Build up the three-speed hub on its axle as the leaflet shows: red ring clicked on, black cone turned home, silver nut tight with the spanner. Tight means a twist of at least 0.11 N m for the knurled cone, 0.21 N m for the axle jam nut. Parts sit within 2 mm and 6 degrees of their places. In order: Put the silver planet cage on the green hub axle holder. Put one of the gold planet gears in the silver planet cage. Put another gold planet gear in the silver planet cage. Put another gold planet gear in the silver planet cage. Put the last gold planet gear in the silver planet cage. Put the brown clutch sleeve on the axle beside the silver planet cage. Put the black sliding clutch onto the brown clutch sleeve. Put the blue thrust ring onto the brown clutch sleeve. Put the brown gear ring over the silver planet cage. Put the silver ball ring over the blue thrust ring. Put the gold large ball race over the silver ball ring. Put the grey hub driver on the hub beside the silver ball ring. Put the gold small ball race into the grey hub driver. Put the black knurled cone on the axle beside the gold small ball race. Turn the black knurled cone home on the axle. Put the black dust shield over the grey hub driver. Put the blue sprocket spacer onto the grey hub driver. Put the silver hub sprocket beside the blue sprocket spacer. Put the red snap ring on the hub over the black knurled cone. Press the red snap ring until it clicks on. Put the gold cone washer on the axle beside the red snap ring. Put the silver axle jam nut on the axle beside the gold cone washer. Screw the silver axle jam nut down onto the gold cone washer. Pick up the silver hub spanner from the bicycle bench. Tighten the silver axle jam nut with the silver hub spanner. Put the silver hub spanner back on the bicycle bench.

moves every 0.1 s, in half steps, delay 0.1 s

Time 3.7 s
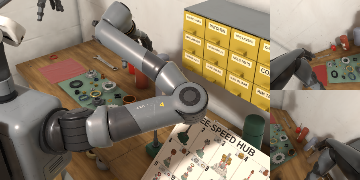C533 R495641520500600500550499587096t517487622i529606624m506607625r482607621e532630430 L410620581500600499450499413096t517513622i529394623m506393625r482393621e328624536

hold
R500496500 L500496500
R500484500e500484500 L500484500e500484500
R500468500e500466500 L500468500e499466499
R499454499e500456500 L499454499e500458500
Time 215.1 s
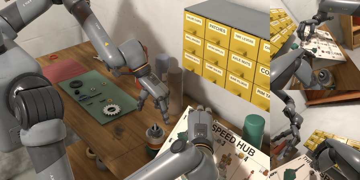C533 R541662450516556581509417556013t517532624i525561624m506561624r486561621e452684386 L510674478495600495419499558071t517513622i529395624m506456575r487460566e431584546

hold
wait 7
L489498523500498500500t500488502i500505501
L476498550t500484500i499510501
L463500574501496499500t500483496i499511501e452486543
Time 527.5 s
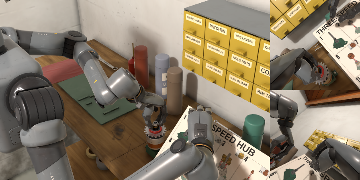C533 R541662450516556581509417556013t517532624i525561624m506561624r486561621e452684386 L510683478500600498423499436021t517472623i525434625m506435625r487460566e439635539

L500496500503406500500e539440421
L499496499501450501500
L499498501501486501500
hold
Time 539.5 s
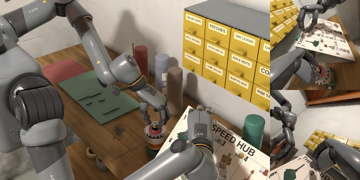C533 R541662450516556581509417556013t517532624i525561624m506561624r486561621e452684386 L510683479500600500405500530021t517472623i525435625m506435624r487460567e433597550

L501500496499394499500
L503498497500390500500e545518435
L501500499500390500500
L501500499501390501500e544524416
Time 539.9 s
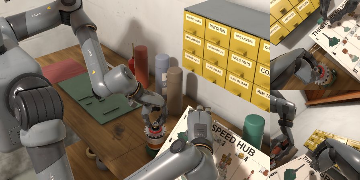C533 R541662450516556581509417556013t517532624i525561624m506561624r486561621e452684386 L510683478500600499412500453021t517472623i525435625m506435624r487460567e440602541

L500500497501390501500
L500500497501394501500
L497502497501428501500e517524443
hold
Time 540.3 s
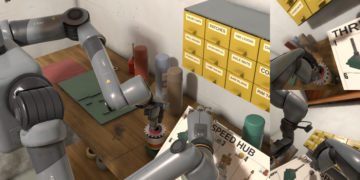C533 R541662450516556581509417556013t517532624i525561624m506561624r486561621e452684386 L510683478501600499471500404021t517472623i525435625m506435624r487460567e447609524

L499500501501494501500
Lt500499500i500502500m500501500
Lt500495500i499506500m500505500
hold
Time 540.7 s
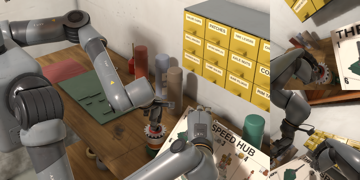C533 R540662450516556581509417556013t517532624i525561624m506561624r486561621e452684386 L510683478500600500477500403020t517472623i525435625m506435624r487460567e448610521

Lt500495500i499506500m500505500
Lt500496500i500501499m500505500
Lt500499500i500503499m500501500
Lt501495498i500505498m500502498r500500499
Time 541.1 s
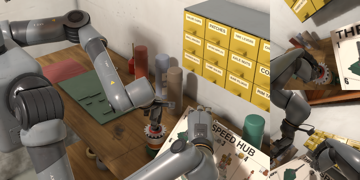C533 R541662450516556581509417556013t517532624i525561624m506561624r486561621e452684386 L510683478500600500477500403012t517468624i525438625m506440625r487460567e448610521

L499500499t501493497i499507498m500502498r500500497
L499500499500504500500t501493498
L500498500500538500500r500500497
L499498501500580500500r500500497e479468564
L497498500500604500500m500503499r500500497
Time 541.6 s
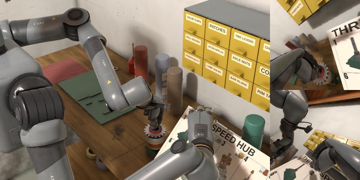C533 R541662450516556581509417555013t517532624i525561624m506561624r486561621e452684386 L510683478500600500458500409011t517467623i525439625m506440624r487460564e448609523

L497498500500610500500t501492498r500500497e463466579
L497500500500610500500t501491497r500500497
L497500500499610501500i499507498m500504498e454480575
L497498500499610501500r500499497
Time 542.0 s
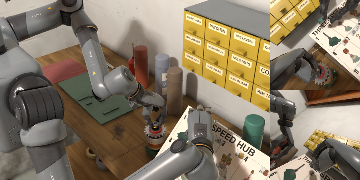C533 R541662450516556581509417555013t517532624i525561624m506561624r486561621e452684386 L510683478500600501405500470011t517467623i525439625m506440624r487460560e440602540

L497498500499608501500e462480547
L499498499497588500500e477472520
L499498499499562499500t501492498r500499499
L497498497500550500500
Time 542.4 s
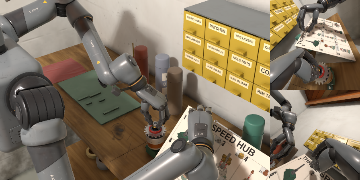C533 R541662451516556581509417556013t517532624i525561624m506561624r486561621e452684386 L510683479500600500408500540011t517467623i525439625m506440624r487459557e433597550

L499498499499548501500
L500498500499546501500e508458466
L501498499500540500500
L500498497501540499500e500550525
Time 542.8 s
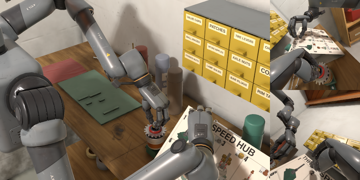C533 R541662450516556581509417555013t517532624i525561624m506561624r486561621e452684386 L510683479499600500428500569011t516467623i525440625m506440624r487458557e433589545

L499498499500540500500e497586542
L499498501500540500500i500505498m500502499r500499499e497588534
L499500501501542501500e501588518
Re499500499 L500500500503558500500t502493498i500504499m500501500r500499500e508606500
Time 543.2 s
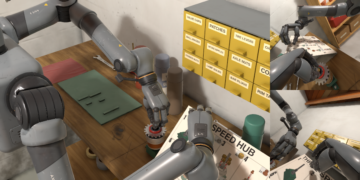C533 R541662450516556581509417556013t517532624i525561624m506561624r486561621e452684386 L510683479500600500452500588011t516468623i525440625m506441624r486458556e433603551

L500500500503582500500e524602470
L499500501499574501500t501496499i500502499
L499500499499536501500t499500500i500501500m500500499
L499500499t499501500i500499500m500499500
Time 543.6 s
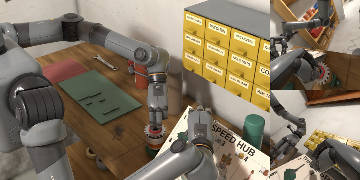C533 R541662450516556581509417556013t517532624i525561624m506561624r486561621e452684386 L510683479499600499499501600012t517468623i525439625m506441624r486457557e437622547

Lt499501500i500498500m500498500
L499498501500500500500t500502500i500498500m500497501
Lt500502500i500497500m500497500
Lt500502500m500497500
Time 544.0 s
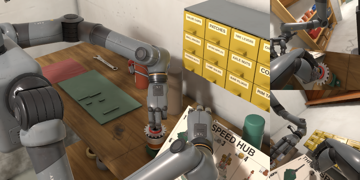C533 R540661450516556581509417556013t517532624i525561624m506561624r486561621e452684386 L510683479500600499501501600016t516471624i525438625m506438624r486457557e437622546

Li500497500r500501501
Lr500501505
Lm500499501
Lr500501505
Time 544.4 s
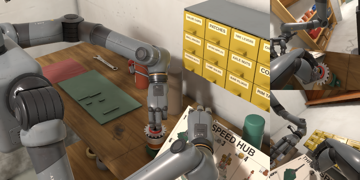C533 R541662450516556581509417556013t517532624i525561624m506561624r486561621e452684386 L510683479500600499501501600020t516472624i525435625m506436624r487458559e437622546

Lt501500500r500501505
Lm500499500
Lr500501504
hold
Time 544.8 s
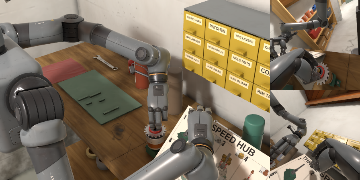C533 R541662450516556581509417556013t517532624i525561624m506561624r486561621e452684386 L510683479500600499501501600021t517472624i525434625m506435625r487459565e437622546

L500500500500476500500
L500500500503434500500e472456543
L499500499501418499500e472410537
L496498499499436499500e486400511
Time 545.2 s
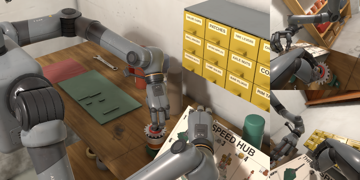C533 R541662450516556581509417556013t517532624i525561624m506561624r486561621e452685386 L510683479499600501469499595021t517472624i525434625m506434625r487460567e435618550

L497498497497454500500e496408490
L500500497499460499500e500414477
L501500499499462499500e501418467
L500500500499462499500e504418453
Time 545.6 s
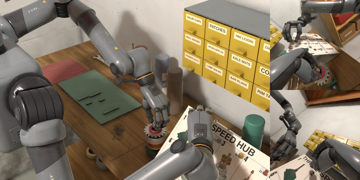C533 R541662450516556581509417555013t517532624i525561624m506561624r486561621e452684386 L510683478500600500437500578021t517472624i525434625m506434625r487460567e433598550

L497500500500462500500e501440462
L494500500499462501500
L496500499499460501500e493536533
L501500501499460499500
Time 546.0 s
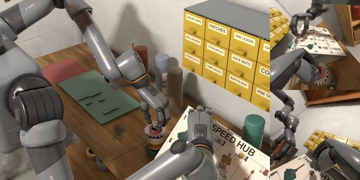C533 R541662450516556581509417555013t517532624i525561624m506561624r486561621e452684386 L509683478499600500418499557021t517472624i525434625m506434625r487460567e433587544

L503500503499462499500
L501500499499454499500e503528508
L501500496500428500500
L500500494500404500500e530524470
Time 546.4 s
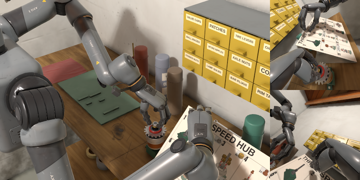C533 R541662450516556581509417556013t517532624i525561624m506561624r486561621e452684386 L510683479500600500403500525021t517472624i525434625m506434625r487460567e433595549

L500500497500394500500
L501500499500390500500e544516433
L501500499500390500500
L501500499503390500500e542528415
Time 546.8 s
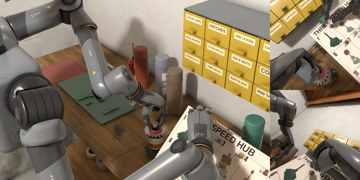C533 R541662450516556581509417556013t517532624i525561624m506561624r486561621e452684386 L510683478500600499415499447021t517472624i525434625m506434625r487460567e440600539

L501502499501390501500
L499502499501400501500e527534422
L496502499501440501500
hold
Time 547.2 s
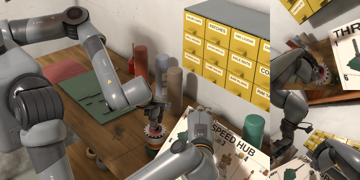C533 R541662450516556581509417556013t517532624i525561624m506561624r486561621e452684386 L510683478501600500474500404021t517472624i525434625m506434625r487460567e448607522

hold
Lt500497500i500504500m500504500
Lt500495500i499506500m500505500
Li499506500m500505500
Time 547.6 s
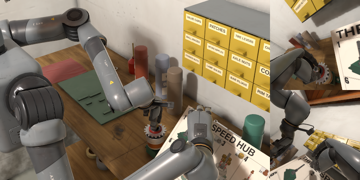C533 R540661450516556581509417556013t517532624i525561624m506561624r486561621e452684386 L510683478501600500477500403019t517471624i525436625m506436625r487460567e448608520

Lt500495500i500501500m500506500
Lt500496500i500500499m500506500
Lt500499500i500505499m500501500
Lt500496498i499508498m500501498r500500499
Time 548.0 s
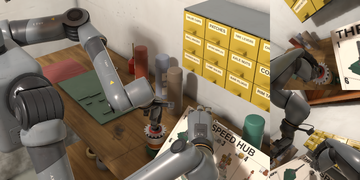C533 R541662450516556581509417556013t517532624i525561624m506561624r486561621e452684386 L510683478501600500476500403012t517467624i525436625m506441626r487460567e448608520

Lt500493498i499509498m500502498r500500497
L499500499500510500500t500493498m500503498
L499498499500550500500t501492498r500500497
L499498499500590500500t501494498r500500497e478464565
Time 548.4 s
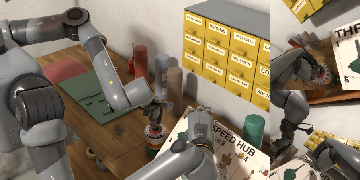C533 R541662450516556581509417555013t517532624i525561624m506561624r486561621e452684386 L510683478500600500469500405010t517466623i525438625m506440624r487460564e448608521

L499498499500606500500r500500497
L497498500500608500500t501493498r500500497e462468578
L499498499499608501500t501492497m500504498r500500497
L499498499499610501500t501491497i499508497e454482572
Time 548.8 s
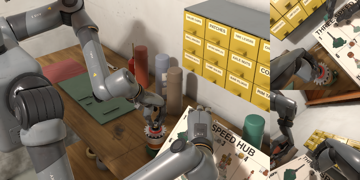C533 R541662450516556581509417556013t517532624i525561624m506561624r486561621e452684386 L510683478500600500410500456010t517466623i525438625m506441624r487460561e442601536

L497498500500610500500r500499497
L496498499500602500500i499508498e468474535
L497498497499578501500
L497498497499552501500r500499499
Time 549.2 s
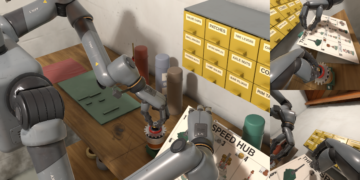C533 R541662451516556581509417556013t517532624i525561624m506561624r486561621e452684386 L510683479500600500405500532010t517466623i525439625m506441624r487459557e434596549

L497498497500540500500
L497498497499538501500
L497498497499540501500
L500498500500536500500e508464463
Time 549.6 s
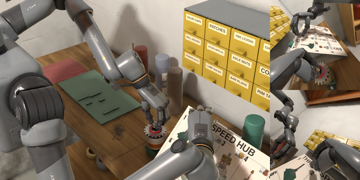C533 R541662450516556581509417556013t517532624i525561624m506561624r486561621e452684386 L510683479499600500421500561010t516466623i525439625m506440624r487458557e433589546

L500498497501532499500
L499498499500532500500
L499498499500532500500t503489497m500503499r500499500e496578547
L499498499501532501500e499582535
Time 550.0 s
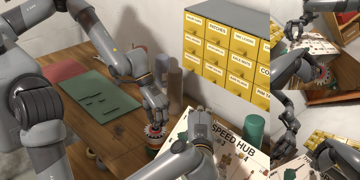C533 R541662450516556581509417556013t517532624i525561624m506561624r486561621e452684386 L510683479500600499439501579010t516467623i525440625m506441624r487458557e434591546

L499498499501532501500
L499498499501536501500e500572514
Re500500500 L499498499501560501500e510604499
L499500501501586501500t501491498i500506498
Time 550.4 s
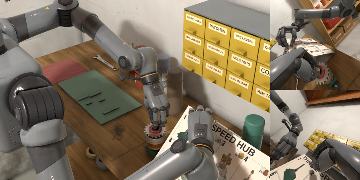C533 R541662450516556581509417556013t517532624i525561624m506561624r486561621e452684386 L510683479500600501463499593010t518467623i525440625m506441624r486457557e434608552

L497500500499568501500t500496499i500502499m500501499
L497498497499528501500t500501500i500501500m500500499
L496498499t500501500i500499500m500499500
Lt500501500i500498500m500498500
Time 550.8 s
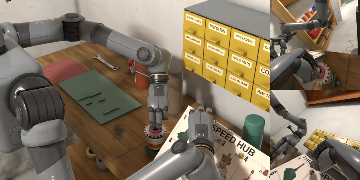C533 R541662450516556581509417555013t517532624i525561624m506561624r486561621e452684386 L510683478499600499501501600012t517469624i525439625m506441624r486457557e438621546

Lt500502500i500497500m500497501
Lt500504500i500496500m500496500
hold
Lt500501500i500497500r500500501
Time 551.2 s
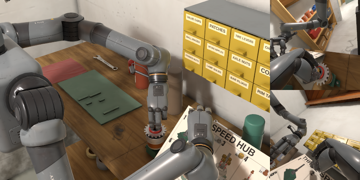C533 R541662450516556581509417556013t517532624i525561624m506561624r486561621e452684386 L510683478499600500501500600019t517471624i525436625m506437624r486457557e438621546

Lm500499500r500501505
hold
Li500500499m500499500r500501505
Lr500501505
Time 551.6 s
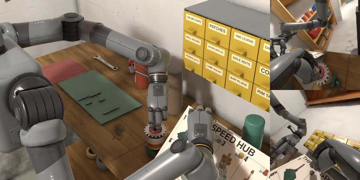C533 R541662450516556581509417556013t517532624i525561624m506561624r486561621e452684386 L510683479499600500501500600021t517472624i525434625m506435624r487458561e438621546

hold
Lr500501503
L500500500500498500500r500501502
L501500501501464499500
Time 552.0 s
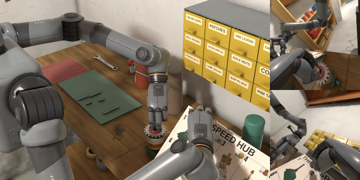C533 R541662450516556581509417556013t517532624i525561624m506561624r486561621e452684386 L510683479499600500500500600021t517472624i525434624m506435624r487459566e438621546

Re499500499 L500500500501422499500e469442545
L497498497499422499500e477410528
L494496497497444497500e489402503
L497498497499456499500e497406483
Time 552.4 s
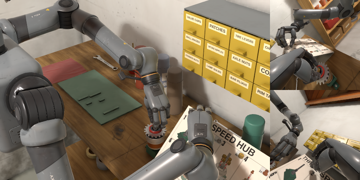C533 R540662450516556581509417556013t517532624i525561624m506561624r486561621e452684386 L510683479500600500455499589021t517472624i525434624m506434624r487460567e434610552

L501500499500460500500e503414469
L503500500500462500500
L499500501499462499500
L494500500497462500500
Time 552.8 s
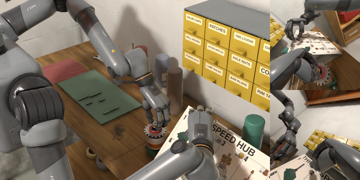C533 R541662450516556581509417555013t517532624i525561624m506561624r486561621e452684386 L510683478500600501431499572021t517472624i525434624m506434624r487460567e434591546

L494500497499462501500
L500500500500460500500
L503500503499458499500
L501500501499458499500
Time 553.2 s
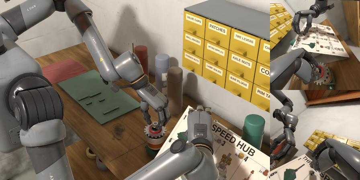C533 R541662450516556581509417556013t517532624i525561624m506561624r486561621e452684386 L510683478500600500413499549021t517472624i525434624m506434624r487460567e433591547

L500500497500442500500e508528500
L500500494500414500500
L500500494499396499500e535520459
L503498497499390499500
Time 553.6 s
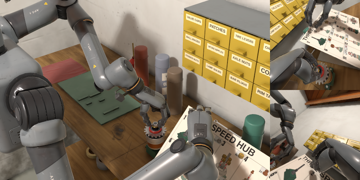C533 R540661450516556581509417556013t517532624i525561624m506561624r486561621e452684386 L510683478500600499400500497021t517472624i525434624m506434624r487460567e435599548

L503500500500390500500e546518425
L500502500501390501500
L501500499501390501500e539526412
L500502497501392501500
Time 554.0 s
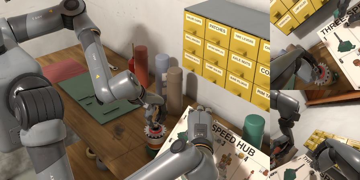C533 R541662450516556581509417556013t517532624i525561624m506561624r486561621e452684386 L510683478501600499435500424021t517472624i525434624m506434624r487460567e444603533

L497500497501420501500
L496500499501464501500
hold
Lt500499500
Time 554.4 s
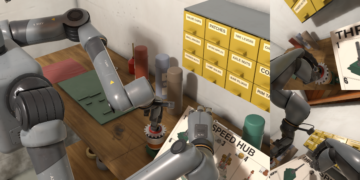C533 R541662450516556581509417555013t517532624i525561624m506561624r486561621e452684386 L510683478501600500477500403021t517472624i525434624m506434624r487460567e448609521

Lt500495500i500504500m500504500
hold
Lt500495500i500504500m500504500
Lt500495500i500504500m500504500
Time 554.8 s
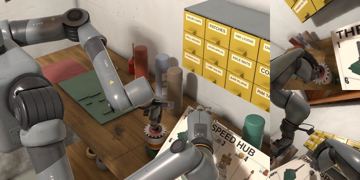C533 R541662450516556581509417556013t517532624i525561624m506561624r486561621e452684386 L510683478501600500476500403014t517468624i525437625m506438624r487460567e448609521

Lt500499500i500501500m500500501
Lt500496498i500502499m500501499r500500499
Lt500492497i500503499m500503498r500500497
Lt501489496i500504498m500504497
L500500500500528500500t500494498i500503499m500503499r500500497
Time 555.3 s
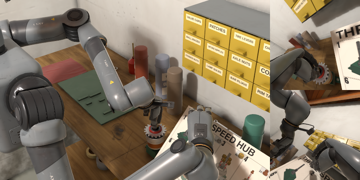C533 R541662450516556581509417556013t517532624i525561624m506561624r486561621e452684386 L510683478501600500476500403012t517466623i525438624m506438624r487460566e448609520

L500500500500572500500r500500497e483468551
L499498501500600500500r500500497
L497498503500608500500t500493498i500503499m500504498r500500497
L499500501500610500500t501492498m500505498r500500497e458474582
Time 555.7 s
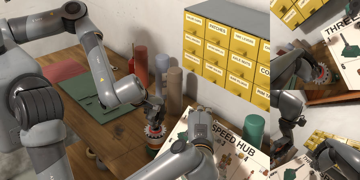C533 R541662450516556581509417555013t517532624i525561624m506561624r486561621e452684386 L510683478500600500436500423011t517466623i525438624m506438624r487460562e445604530

L499500501500610500500t501491498i500504499
L499498501500610500500r500499498e455480565
L499500501499610501500r500499498
L499500501499590501500
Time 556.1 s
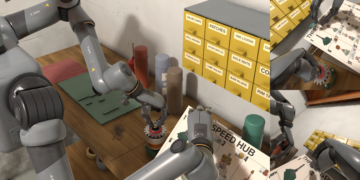C533 R541662450516556581509417556013t517532624i525561624m506561624r486561621e452684386 L510683478500600500400500496010t518465623i525439624m506439624r487460559e436599546

L500498500499560499500
L501498499499542499500t500492497r500499499
L500500500499536501500e501464482
L500500497499536501500e508442458
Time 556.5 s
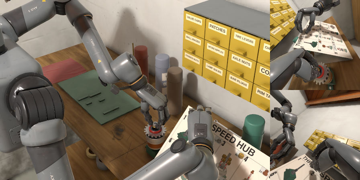C533 R541662450516556581509417556013t517532624i525561624m506561624r486561621e452684386 L510683478500600500412500547010t518465623i525439624m506438624r487459557e432594549

L500498497500536500500e511432441
L503498500501532499500e510458456
L501498499501530499500
L501498499500530500500
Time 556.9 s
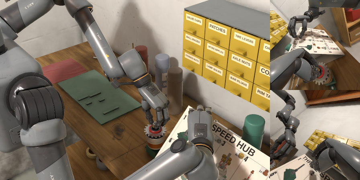C533 R541662450516556581509417556013t517532624i525561624m506561624r486561621e452684386 L510684479500600500427500568010t517466623i525440624m506439624r487458557e434583540

L500498500499530501500
L501498501501530501500i500501500r500499500e494578542
L503500500501530501500
L501498499500530500500e499570521
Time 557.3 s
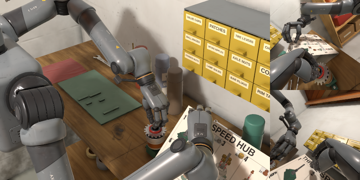C533 R541662451516556581509417556013t517532624i525561624m506561624r486561621e452684386 L510683479500600500445500583010t517466623i525440624m506439624r486458556e434597549

L501500499500538500500e500580514
Re499500501 L504500501503566500500e516606490
L501500501501584501500t500493498i500501500m500502499
L500500500499556501500t500498500i500501500m500501500
